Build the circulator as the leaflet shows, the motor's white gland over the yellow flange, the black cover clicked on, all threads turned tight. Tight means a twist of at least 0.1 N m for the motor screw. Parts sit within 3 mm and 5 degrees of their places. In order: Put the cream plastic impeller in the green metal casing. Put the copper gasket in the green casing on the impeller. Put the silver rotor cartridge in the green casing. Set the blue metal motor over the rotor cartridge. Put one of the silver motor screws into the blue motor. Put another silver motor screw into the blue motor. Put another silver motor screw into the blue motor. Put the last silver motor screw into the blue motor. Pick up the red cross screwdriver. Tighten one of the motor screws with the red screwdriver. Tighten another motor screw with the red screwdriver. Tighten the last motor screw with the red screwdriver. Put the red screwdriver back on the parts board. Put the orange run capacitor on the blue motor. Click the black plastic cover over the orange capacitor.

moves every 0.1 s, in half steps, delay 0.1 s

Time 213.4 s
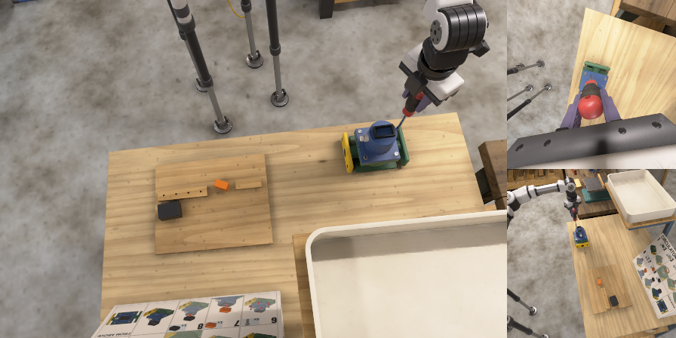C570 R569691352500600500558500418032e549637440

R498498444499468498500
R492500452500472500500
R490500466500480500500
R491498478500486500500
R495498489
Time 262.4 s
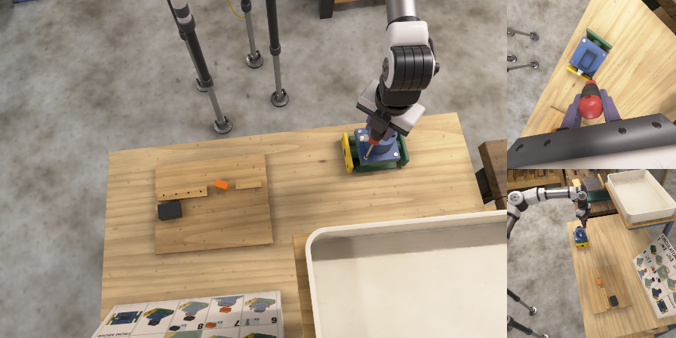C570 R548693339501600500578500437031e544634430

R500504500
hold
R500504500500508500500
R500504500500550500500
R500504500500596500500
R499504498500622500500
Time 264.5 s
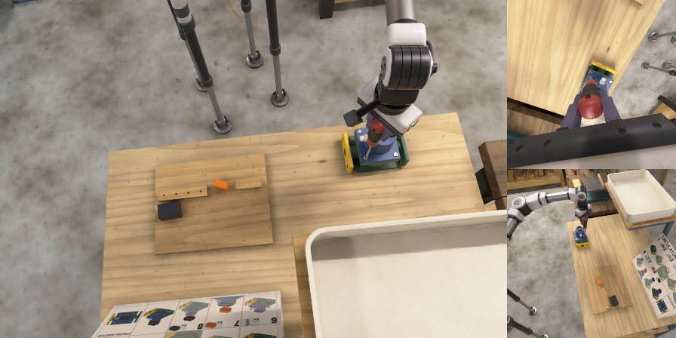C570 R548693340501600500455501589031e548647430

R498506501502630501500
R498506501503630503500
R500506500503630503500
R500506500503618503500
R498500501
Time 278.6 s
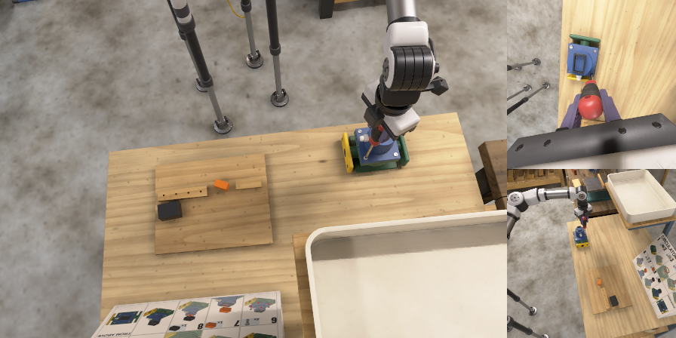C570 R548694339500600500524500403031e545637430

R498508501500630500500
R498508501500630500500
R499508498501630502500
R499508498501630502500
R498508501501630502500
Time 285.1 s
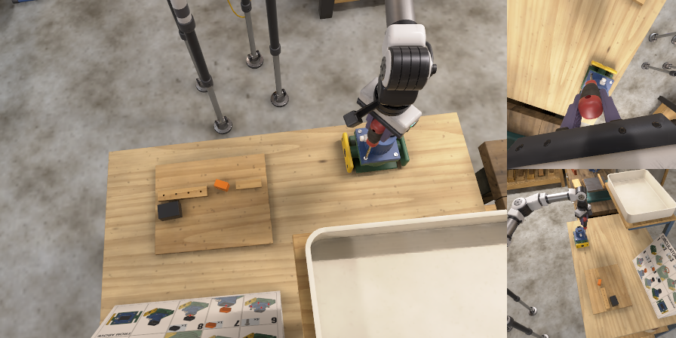C570 R548694340501600500454501589031e548648430

R498508501502630501500
R499508502502630501500
R501508502502630501500
R500508500505620503500
R500502500
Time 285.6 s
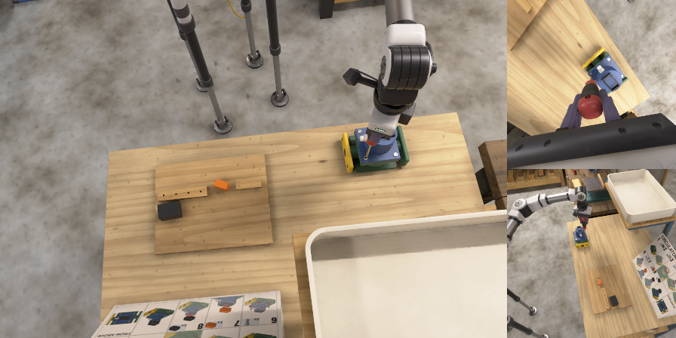C570 R548694340501600499559500580031e548650430

R498496501502504501500
R499494502501440502500
R499494502501400502500
R498498501501380502500
R498500499501376502500
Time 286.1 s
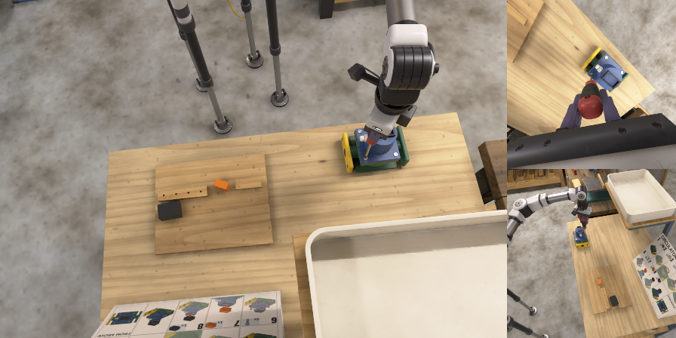C570 R548693340500600501533499594031e548649429

R498500501498376501500e501496504
R500500500498376501500
R499500498498376501500
R499500498498376501500
R498500499498376501500
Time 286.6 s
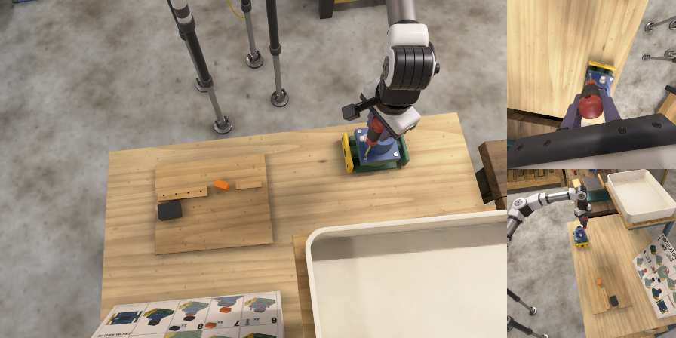C570 R548694340500600501432499573031e548647429

R499500498496376501500
R499500498496376501500
R501500498498376501500
R501500498500376500500
R501500498501376502500
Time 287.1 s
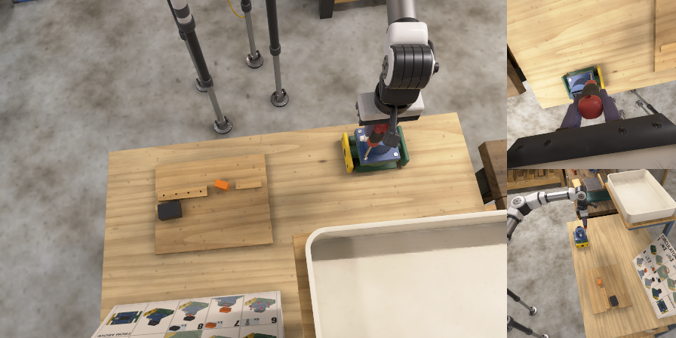C570 R548694339500600499404500473031e547644430

R500500500501376502500
R501500502500376500500
R500500500500376500500
R502500499500376500500
R502500499500376500500e496490501
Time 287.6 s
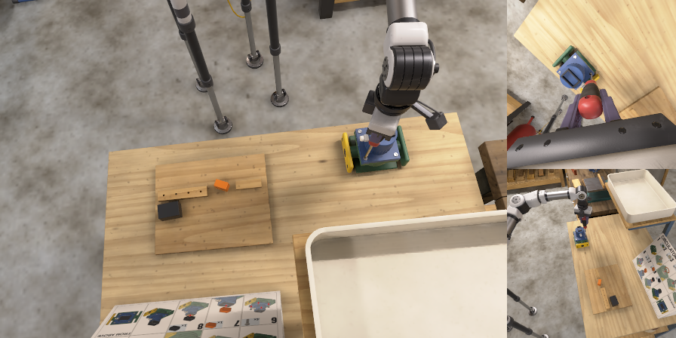C570 R548694339500600500480500402031e546640430

R502500501500376500500
R502500501498376501500
R501500502498384501500
R500504500500424500500
R500510500
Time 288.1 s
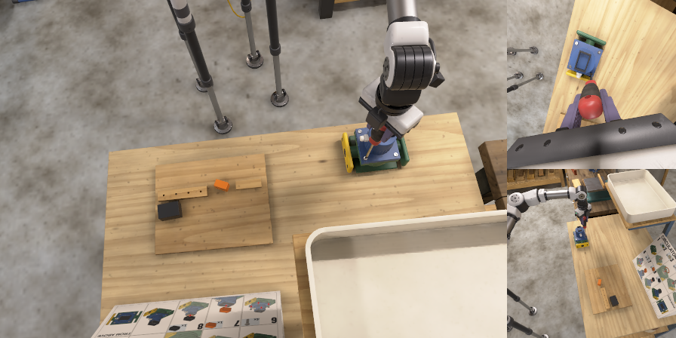C570 R548694339500600500574499433031e545636430

R500510500
R500510500500500500500
hold
hold
R500510500500550500500
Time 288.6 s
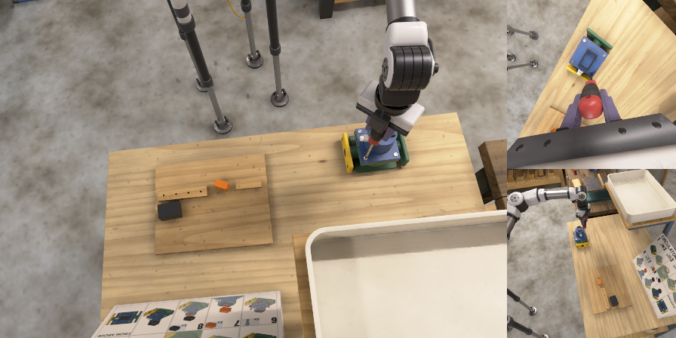C570 R548694339501600500578499438031e545636430

R500508500500600500500
R500508500502626499500
R499508498502628499500
R499508498502628499500
R500506500501628502500
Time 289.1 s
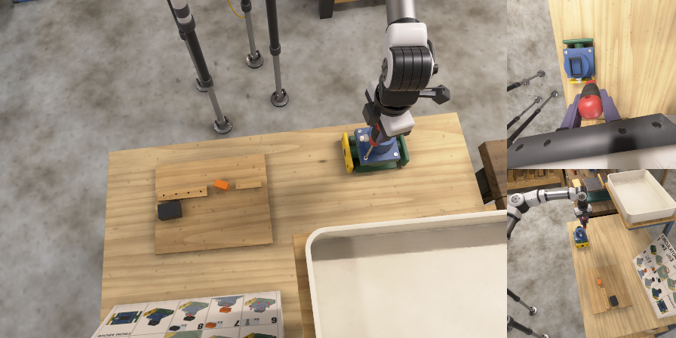C570 R548694339501600500503500400031e546640430

R500506500501628502500
R498506501500630500500
R498506501500630500500
R498508501501628502500
R500508500501628502500
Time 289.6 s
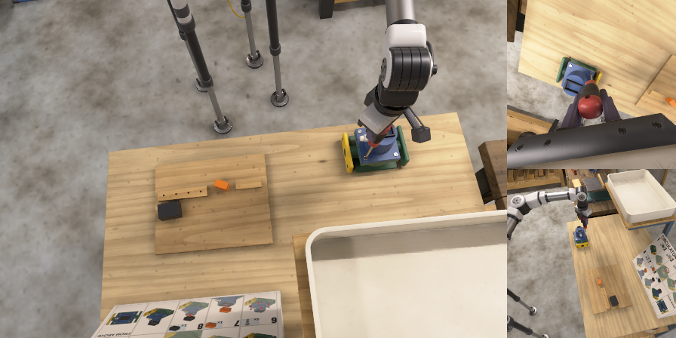C570 R548694339501600500412501453031e547644430

R498508501501628502500
R498508501501628502500
R498508501502628501500
R498508501502630501500
R498508501502630501500
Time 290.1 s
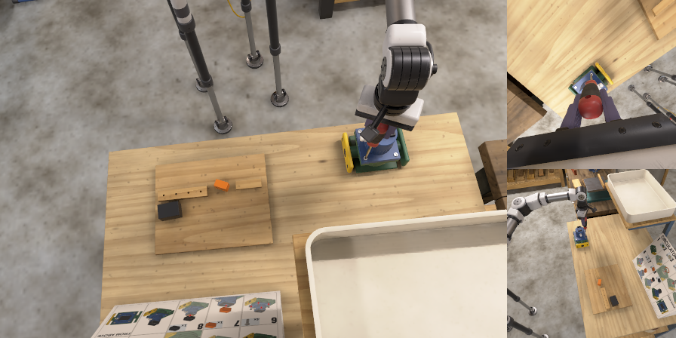C570 R548694340501600500418501558031e548647430

R500508500503628503500
R500508500503628503500
R500508500502628501500
R499508502502628501500
R501508502502628501500
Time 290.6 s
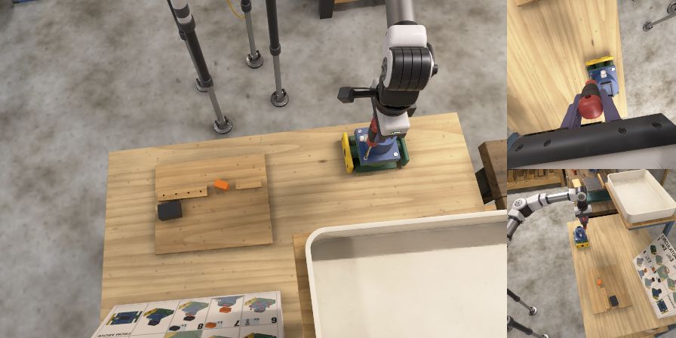C570 R548694340501600500516500599031e548650430

R500508500502622501500
R500508500502582501500
R498508501502538501500
R498508501502514501500
R498508501502510501500
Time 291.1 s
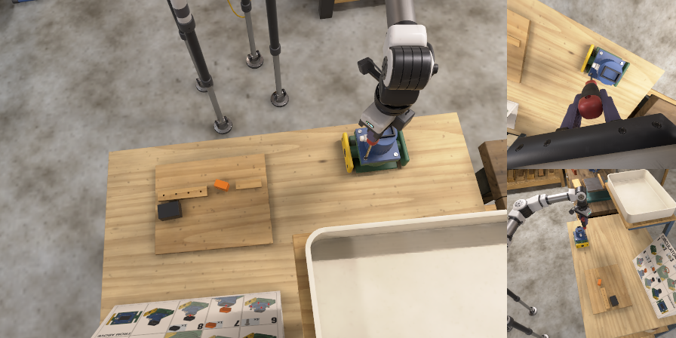C570 R548694340501600499575500566031e549651430

hold
hold
R501508502502492501500
R501506502502484501500
R501502502502486501500
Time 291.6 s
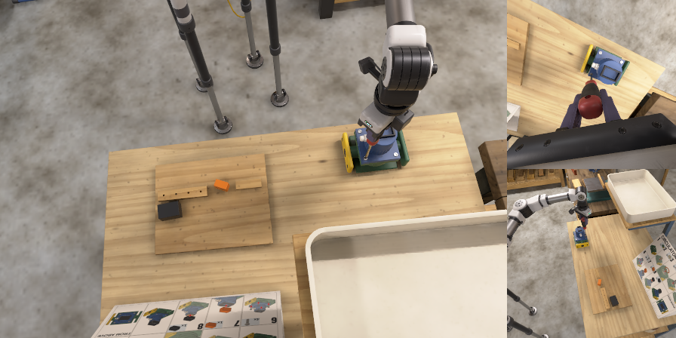C570 R548694340501600499574500567031e548650429

R501498502
R499492502
R499486502
R499484502501500502500
R499488498
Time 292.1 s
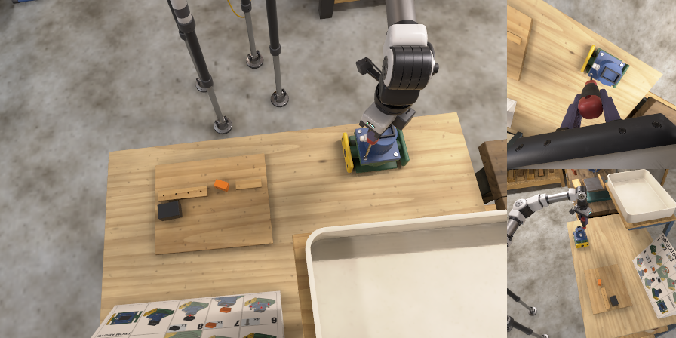C570 R548693340501600500571499570031e548649429

R499486498
R496480499500498500500
R484476501502496501500
R467478502503492503500
R442484501506488505500
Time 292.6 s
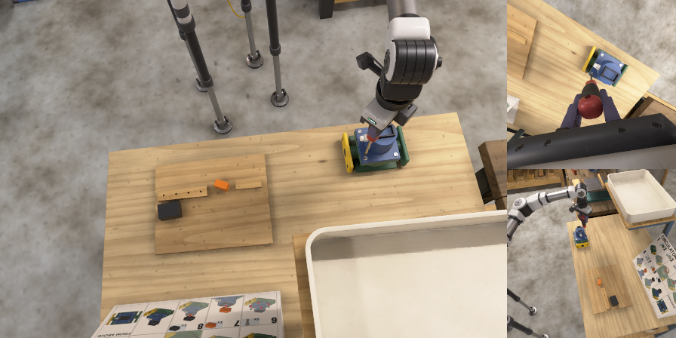C570 R546688340499600501570500572031e547647428

R420492503506482507500e489476493
R401498503507478510500e488478489
R390500504508476512500
R384506504508474514500
R384510502508474514500
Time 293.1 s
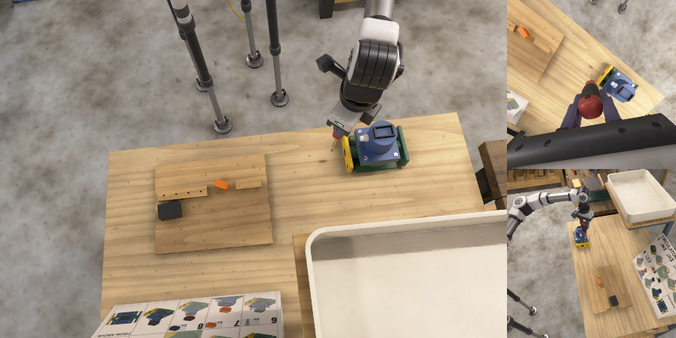C570 R523687341492599506556500583031e544644425

R384514504508474514500
R384514502506474513500
R385518501506474513500
R385518501505474515500
R385520501505474515500
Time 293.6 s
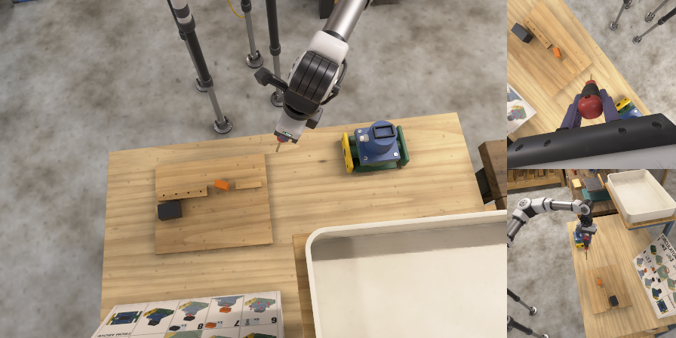C570 R494691341479597509535499594031e541647418

R387520501505476515500
R387524501503476516500e484510474
R387528501503474516500e484510476
R389532500502474514500e484516476
R391534499500474515500
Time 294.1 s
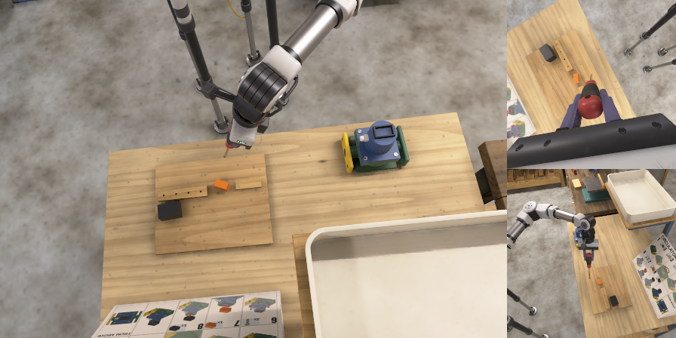C570 R465697342465594506514499599031e537650412

R397536498500476515500
R405536497500478515500
R422536498499482511500
R444532500498486509500
R468526499
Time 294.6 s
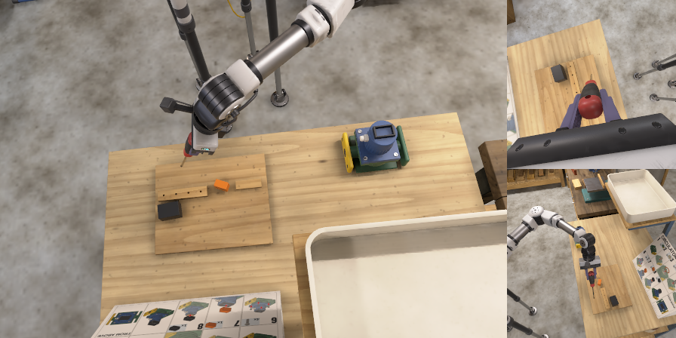C570 R441706342455589499495499600031e533656406

R487518500499496502500
R496510499
hold
hold
hold
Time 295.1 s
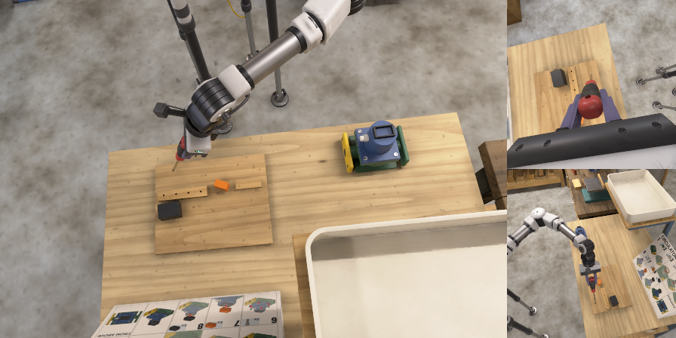C570 R438709342454589497492499600031e533657405

R502502499500500500506
R504508499499502502500
R510518499497502505500
R518524499498502509500
R530528501500502513500
R537532504498502515500
